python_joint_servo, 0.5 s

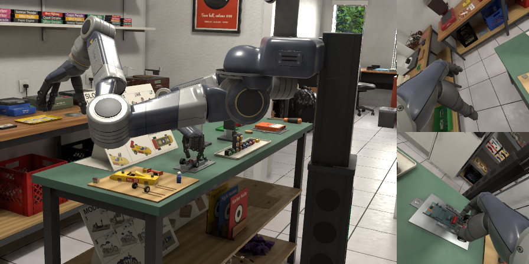R joints 50 89 -110 73 115 -105 -150, 393 -325 46, -4 1 -100, -99 16 4, 14, tips 15 25 124, 15 67 125, 7 42 71, -10 40 63, -21 39 58. L joints 32 83 -52 86 52 -99 37, 585 176 276, 0 0 -100, -100 0 0, 96, tips 15 12 123, 21 -106 124, 4 -106 125, -13 -107 122, -28 -104 102. Torso joints 588. Base. Camera -180 1237 499, 33 -92 -21, -94 -34 4
right.servo_j([0.879, 1.553, -1.914, 1.270, 2.001, -1.831, -2.618])
right.gripper.move(0.014)
right.move_thumb(0.015, 0.025, 0.124)
right.move_index(0.015, 0.067, 0.125)
right.move_middle(0.007, 0.042, 0.071)
right.move_ring(-0.010, 0.040, 0.063)
right.move_little(-0.021, 0.039, 0.058)
left.servo_j([0.559, 1.455, -0.913, 1.500, 0.904, -1.725, 0.645])
left.gripper.move(0.096)
left.move_thumb(0.015, 0.012, 0.123)
left.move_index(0.021, -0.106, 0.124)
left.move_middle(0.004, -0.106, 0.125)
left.move_ring(-0.013, -0.107, 0.122)
left.move_little(-0.028, -0.104, 0.102)
torso.move(0.588)
base.move(0.000, 0.000, 0.000)

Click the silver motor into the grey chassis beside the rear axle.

right.servo_j([0.879, 1.551, -1.914, 1.269, 1.999, -1.832, -2.619])
right.gripper.move(0.003)
right.move_thumb(0.015, 0.034, 0.124)
right.move_index(0.016, 0.058, 0.125)
right.move_middle(0.007, 0.044, 0.074)
right.move_ring(-0.010, 0.040, 0.066)
right.move_little(-0.021, 0.039, 0.060)
